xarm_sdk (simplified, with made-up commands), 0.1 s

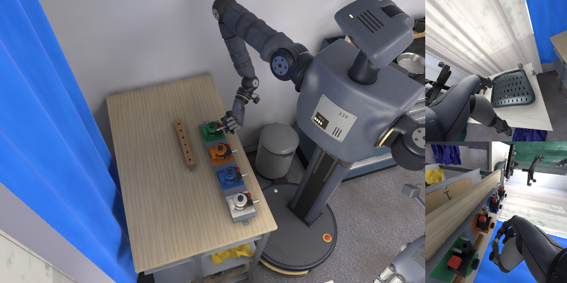R 228 -367 102, 77 -33 -54, 39 92 0, 1, tips 18 34 106, 18 56 108, 7 44 67, -10 41 59, -21 41 53. L 379 360 407, 0 0 -100, -100 0 0, 96, tips 15 12 123, 21 -106 124, 4 -106 125, -13 -107 122, -28 -104 102. Base. Camera 809 235 1199, -38 -43 -82, -75 66 0
right.set_servo_cartesian([228.3, -367.2, 102.1, 179.9, 57.2, 156.8])
right.set_gripper_position(9)
right.move_thumb(17.7, 34.2, 106.2)
right.move_index(18.5, 56.2, 108.2)
right.move_middle(6.7, 44.2, 66.9)
right.move_ring(-9.7, 41.3, 59.5)
right.move_little(-21.1, 40.7, 53.5)
left.set_servo_cartesian([379.3, 359.8, 407.4, 179.9, 0.0, -90.0])
left.set_gripper_position(850)
left.move_thumb(15.1, 12.0, 123.1)
left.move_index(21.1, -105.7, 124.2)
left.move_middle(4.0, -106.2, 125.3)
left.move_ring(-12.5, -106.9, 121.5)
left.move_little(-28.1, -104.4, 102.2)
base.move(0.0, 0.0, 0.0)

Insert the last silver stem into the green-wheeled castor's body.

right.set_servo_cartesian([185.7, -373.3, 85.9, 179.5, 64.7, 156.4])
right.set_gripper_position(5)
right.move_thumb(18.7, 38.2, 104.2)
right.move_index(19.5, 50.1, 105.3)
right.move_middle(6.7, 44.2, 63.9)
right.move_ring(-9.7, 42.1, 57.6)
right.move_little(-21.1, 41.7, 51.5)
left.set_servo_cartesian([379.6, 360.0, 407.3, 180.0, 0.0, -90.0])
